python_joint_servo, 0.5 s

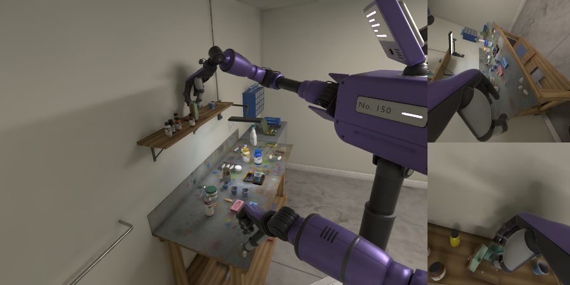R joints 127 80 -100 95 -114 91 -107, 716 -836 704, 20 12 -97, 51 -86 1, 39, tips 26 49 217, 42 114 219, 11 115 219, -18 72 104, -38 70 95. L joints 66 24 -86 93 -97 37 109, 715 -103 209, 50 -29 -82, 50 87 0, 35, tips 27 -40 206, 27 -124 208, 11 -76 130, -17 -70 116, -38 -68 104. Torso joints 787. Camera 1010 557 1015, -26 -88 -40, -94 32 -9
right.servo_j([2.216, 1.395, -1.753, 1.664, -1.989, 1.591, -1.869])
right.gripper.move(0.039)
right.move_thumb(0.026, 0.049, 0.217)
right.move_index(0.042, 0.114, 0.219)
right.move_middle(0.011, 0.115, 0.219)
right.move_ring(-0.018, 0.072, 0.104)
right.move_little(-0.038, 0.070, 0.095)
left.servo_j([1.145, 0.414, -1.509, 1.627, -1.699, 0.649, 1.908])
left.gripper.move(0.035)
left.move_thumb(0.027, -0.040, 0.206)
left.move_index(0.027, -0.124, 0.208)
left.move_middle(0.011, -0.076, 0.130)
left.move_ring(-0.017, -0.070, 0.116)
left.move_little(-0.038, -0.068, 0.104)
torso.move(0.787)

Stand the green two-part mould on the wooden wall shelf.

right.servo_j([2.225, 1.387, -1.741, 1.651, -1.984, 1.607, -1.882])
right.gripper.move(0.040)
right.move_thumb(0.026, 0.048, 0.217)
right.move_ring(-0.018, 0.070, 0.115)
right.move_little(-0.037, 0.067, 0.102)
left.move_thumb(0.027, -0.039, 0.206)
left.move_index(0.026, -0.124, 0.208)
left.move_middle(0.010, -0.076, 0.130)
left.move_ring(-0.018, -0.071, 0.115)
left.move_little(-0.037, -0.068, 0.104)
